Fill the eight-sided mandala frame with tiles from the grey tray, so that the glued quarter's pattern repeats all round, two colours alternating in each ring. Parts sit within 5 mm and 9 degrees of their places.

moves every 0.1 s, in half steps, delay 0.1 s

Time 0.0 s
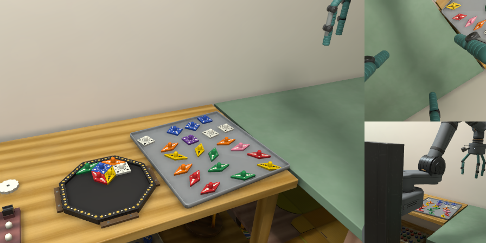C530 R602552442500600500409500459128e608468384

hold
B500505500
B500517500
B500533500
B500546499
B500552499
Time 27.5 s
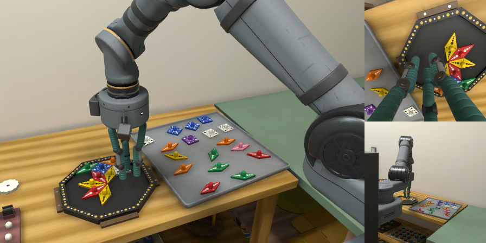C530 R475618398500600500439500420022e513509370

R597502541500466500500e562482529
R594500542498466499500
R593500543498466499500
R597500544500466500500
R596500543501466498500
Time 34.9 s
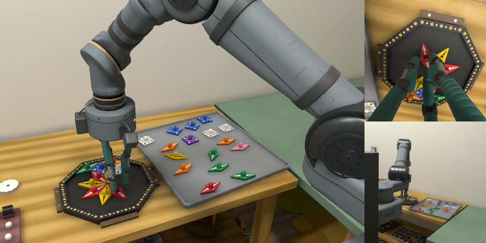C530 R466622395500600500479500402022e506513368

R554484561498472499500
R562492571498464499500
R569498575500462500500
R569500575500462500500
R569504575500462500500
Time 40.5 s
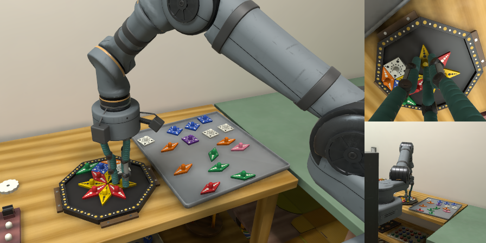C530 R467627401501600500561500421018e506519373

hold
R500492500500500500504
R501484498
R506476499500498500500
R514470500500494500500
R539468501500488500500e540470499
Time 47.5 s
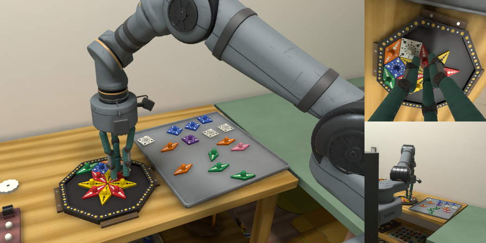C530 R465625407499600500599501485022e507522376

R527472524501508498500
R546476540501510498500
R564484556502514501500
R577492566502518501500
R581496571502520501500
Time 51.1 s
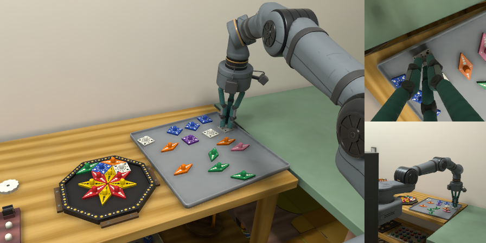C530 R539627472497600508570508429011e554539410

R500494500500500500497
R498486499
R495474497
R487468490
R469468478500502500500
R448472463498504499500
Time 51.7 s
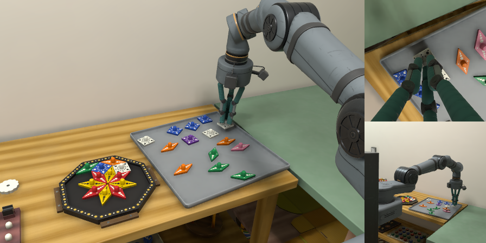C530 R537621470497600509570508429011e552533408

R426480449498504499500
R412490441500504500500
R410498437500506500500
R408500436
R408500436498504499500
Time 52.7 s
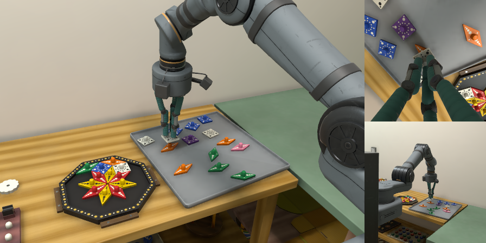C530 R490618438498600508563508423011e522520388

R408500436500506500500
R407500438499504502500
R408500436499504502500
R407500438500506500500
R408504436500506500500
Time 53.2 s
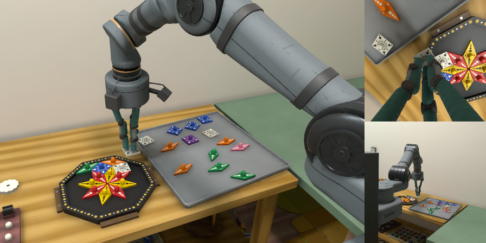C530 R465618421499600508559508420011e505523377

R411508438502504501500
R424512448502504501500
R438516459
R461518476499502502500
R481518488
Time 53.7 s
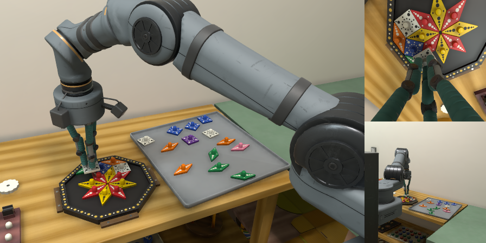C530 R444621407499600509556508418011e492532368

R495514497
R498508499
R498504499
hold
hold
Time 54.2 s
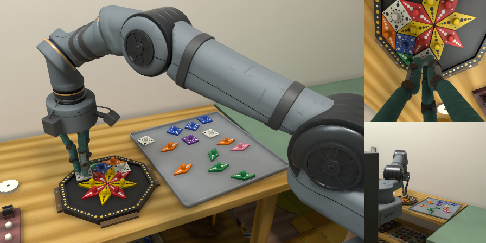C530 R442624406499600509556508417011e491534368

hold
R500508500501500498500
R500514500
R500516500503500499500
R500510500503500499507
R500504500
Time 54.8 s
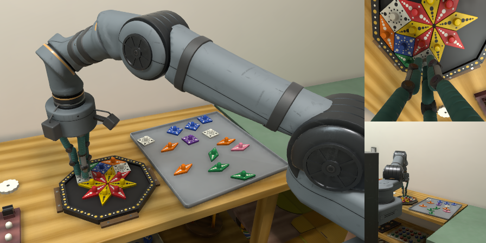C530 R442626406499599510556509418011e490535368

hold
hold
hold
hold
R500492500500500500504
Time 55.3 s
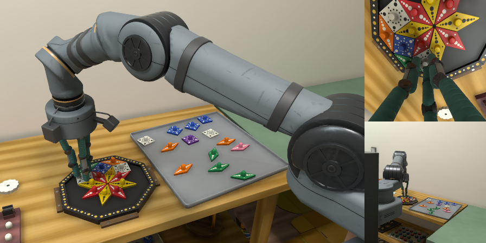C530 R442627406500599510556509417018e490535368

R500486500
R505478503500502500500
R511472509500506500500
R525470525501512503500
R539474540502520504500
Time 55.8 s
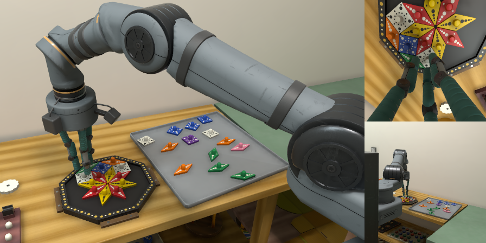C530 R445620408499599511552510415022e493531369

R555484555502526504500
R564492563504532505500e552480537
R569498566503534507500e556480539
R570498569503534507500
R570500569505534508500
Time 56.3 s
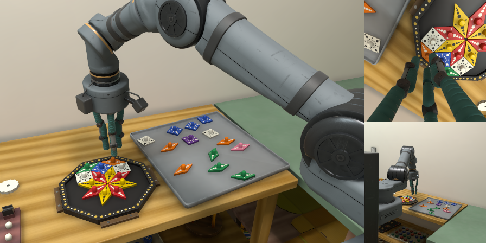C530 R462618425498599514524514404022e506524378

R568500568505534508500
R571500568503534507500
R570500569505534508500
R568500568505532508500
R568500568505532508500
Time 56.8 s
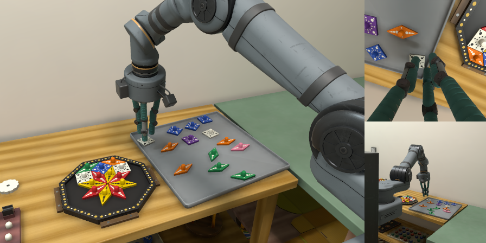C530 R481618444496598520491519402022e519522388

R570500569504534509500
R568500568504534509500
R569500571504534509500
R567500570504532509500
R570500569503532511500
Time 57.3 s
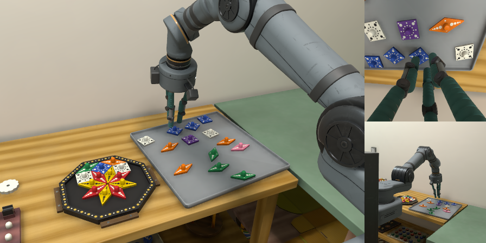C530 R501618463495597524459520411022e531525397

R568500568503532511500
R568504568505534510500
R565506566505532510500
R559510557504528509500
R548512548502522508500
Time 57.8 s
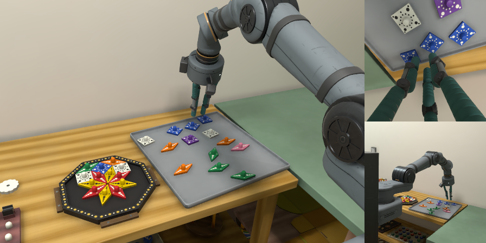C530 R519619480493596529433517428022e543533405

R529514530501514506500
R514514516
R501510506502502501500
R501506503
R500504500
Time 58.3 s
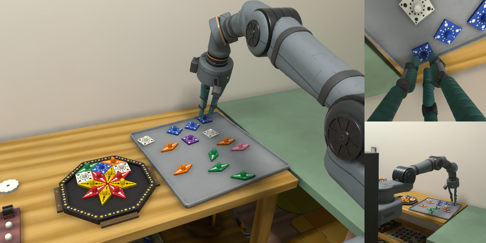C530 R523623485492595530428515433022e545539407

hold
hold
R500514500
R502526501500500500495
R501524503
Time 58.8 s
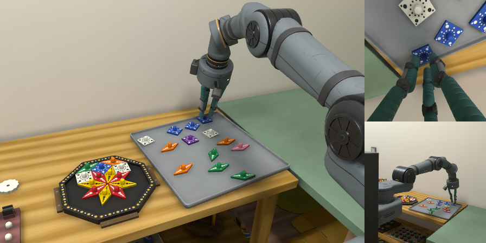C530 R523626484492595530428515433022e545540408

R501512503
R500506500
hold
hold
R500500500500500500492
hold
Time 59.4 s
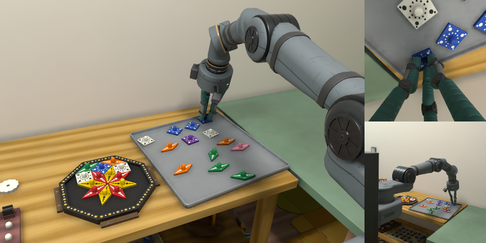C530 R523627485492595530428515433017e545542408

hold
R500502500
hold
R500502500500500500497
R500502500500500500497
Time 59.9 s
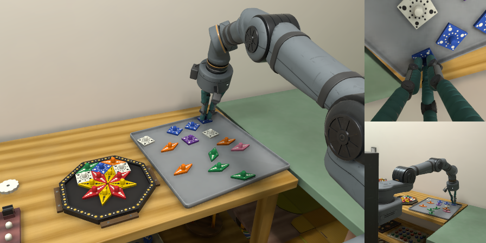C530 R523628485492595530428515433011e545542408

R500500500500500500497
R500500500500500500497
R500500500500500500497
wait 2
R500494500
R498486499
R496474495
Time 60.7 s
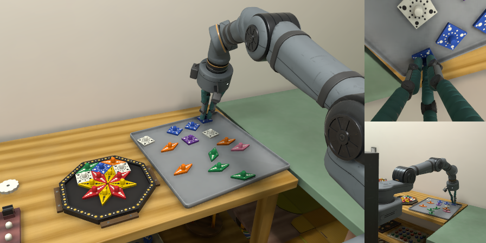C530 R523626485492595530428515433011e545540408

R490468489500502500500
R476468471498508499500
R458470453498512499500
R443480436498516499500
R438490426497520498500
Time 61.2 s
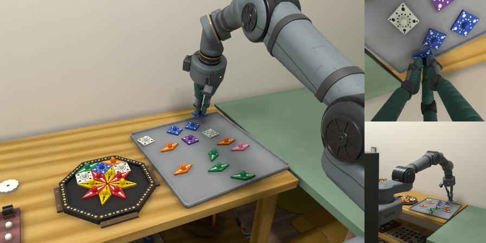C530 R515618475495595530422515439011e539527402

R432498420496522500500
R430500419497522501500
R433500418498522499500
R431500417498522499500
R430500419498522499500
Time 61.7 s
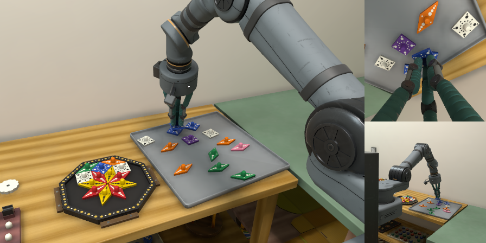C530 R496618453501596529411514456011e523518389

R430500419497522501500
R432502420497522501500
R432500420498522499500
R430500419498522499500
R429500421500522500500
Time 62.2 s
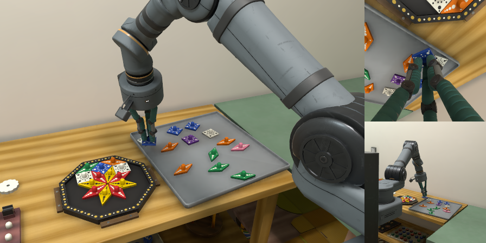C530 R476618431506596527404514475011e507516375

R430502419501522498500
R432500420501522498500
R430500419500520500500
R432502420500520500500
R431502422503520499500
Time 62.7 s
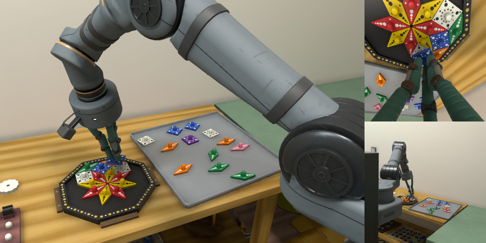C530 R457618410513596526401514495011e492520361

R432502423503520499500
R442504431500518500500
R455506447500516500500
R472506469
R485506486500504500500
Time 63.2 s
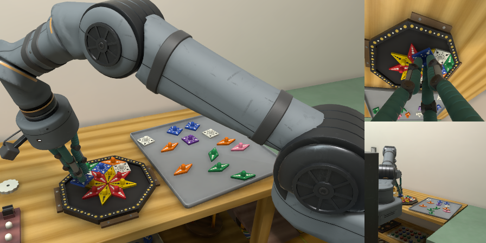C530 R443619393517595525402515510011e481529351

R493504496
R498504499
hold
hold
hold
R500506500502498501500
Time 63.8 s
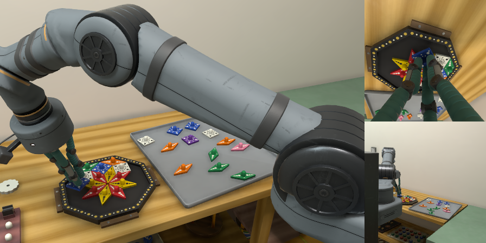C530 R442620393517595525402515511011e480530350

R498514499503498499500
R498522499
R498526499
R500520500
R502514501
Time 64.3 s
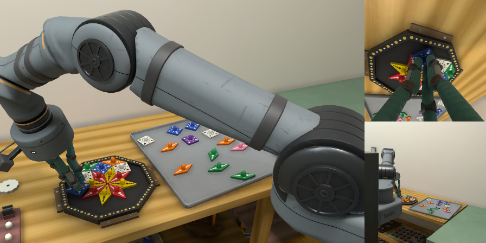C530 R442625393518595526402515510011e479533350

R500510500
R500508500500500500506
hold
hold
hold
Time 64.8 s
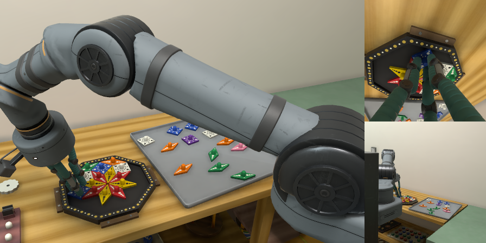C530 R442627393518595526402515510017e479534350

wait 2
R500494500500500500505
R500486500
R504476505
R509470512501502503500
R519470533499508506500
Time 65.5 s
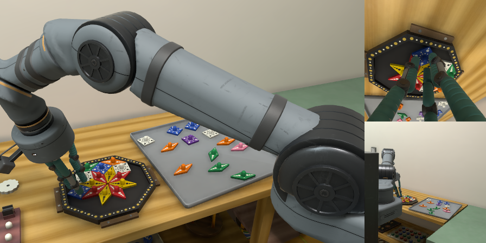C530 R443623393517595526402515511022e480530351

R532474555498510511500
R546484578496514514500
R553492589495516516500
R555496597494516517500
R556498596494518517500
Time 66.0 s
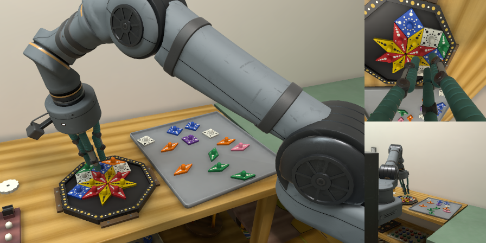C530 R454618412509597522403504522022e493523366

R556500596495518516500
R555500598495518516500
R555504598492516516500
R555506593492516516500
R548510582494514513500
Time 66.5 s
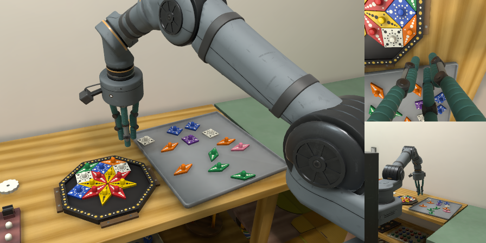C530 R469619438497599515408491538022e509528385

R535512564496512510500
R521514539497508508500
R511514521
R502512508
R499508502
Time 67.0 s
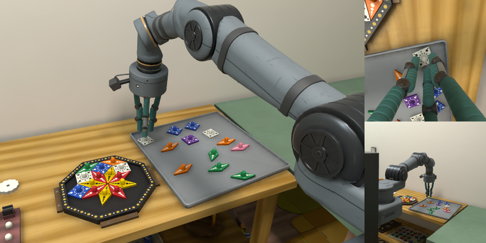C530 R477622451491599512412486545022e514537393

hold
hold
R500500500
hold
R500502500
R500512500
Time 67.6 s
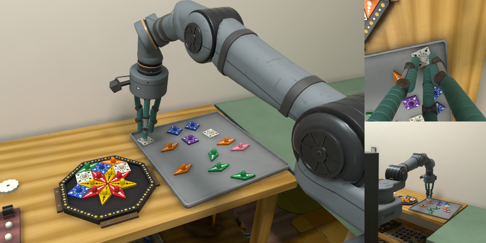C530 R477623451491599513412486545022e514537393

R503522499
R502522501
R500512500500500500486
R498506499
R498504499
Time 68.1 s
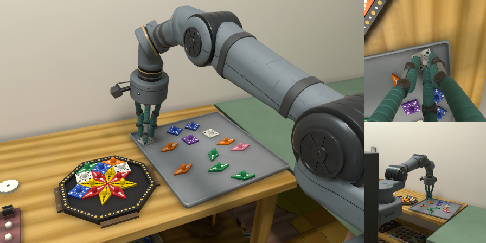C530 R477627450491599513412486545015e514539393

R500502500
hold
hold
hold
R500494500
R500486500
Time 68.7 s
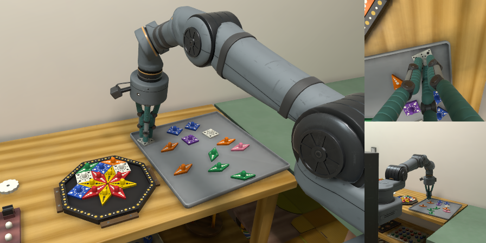C530 R477627450491599513412486545011e514539393

R499474494500502500500
R496468488
R487466468500504500500
R482470446500508500500
R474480425500510500500
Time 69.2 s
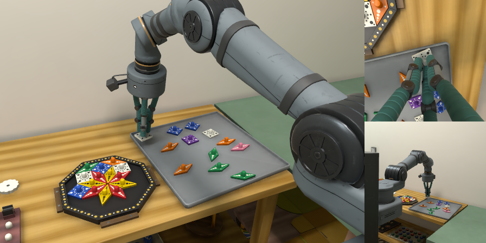C530 R474619444491599513414486549011e513528388

R469490413498512499500
R467498409498512499500
R468502407498512499500
R467500405498514499500
R465500405500514500500
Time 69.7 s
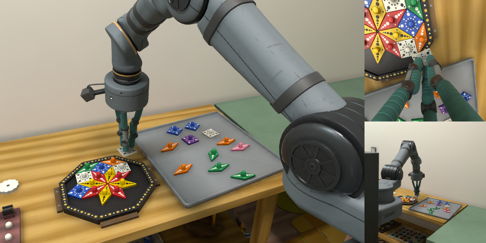C530 R465618419493599514420486558011e505514372

R466500406500512500500
R466500406498512499500
R467504409498512499500
R467508409498512499500
R471512421498512499500
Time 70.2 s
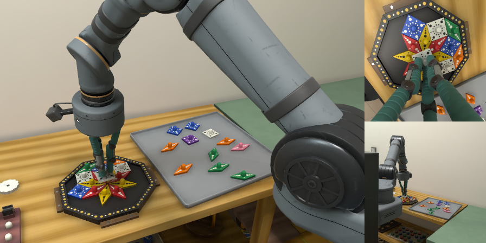C530 R456619394494599515428486567011e497508355

R478514437498508499500
R486518461498506499500
R494516482
R499514494499500502500
R500508500
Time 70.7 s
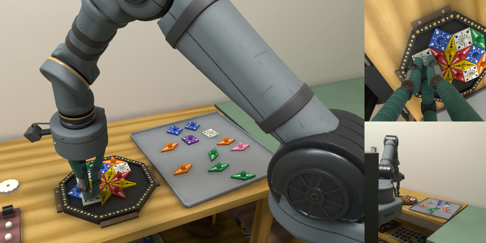C530 R452623384495599514431486571011e492509350

R500504500
hold
hold
hold
R500508500501500498500
R501516498
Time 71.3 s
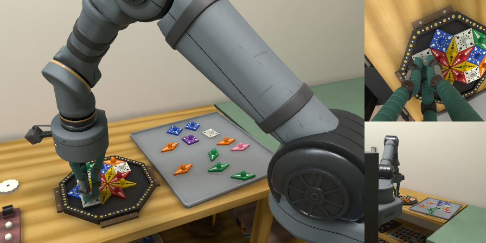C530 R452624384495599514431486571011e492510350

R501516498
R500510500502500501507
hold
hold
R499500502
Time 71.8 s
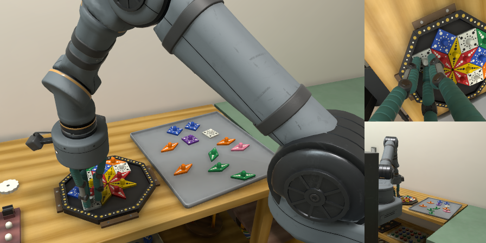C530 R452626384495599515431486571018e491511350

hold
hold
hold
R500494500500500500504
R500486500
R502478504
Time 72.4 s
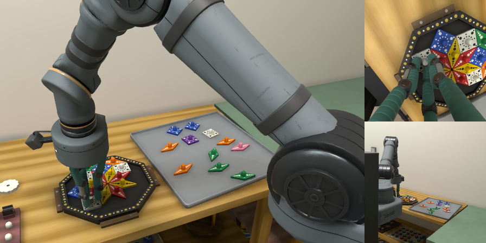C530 R452625384495599515431486571022e491511350

R507472511500502500500
R518472532500504500500
R529474551500506500500
R540484569499508502500
R546492582501508503500
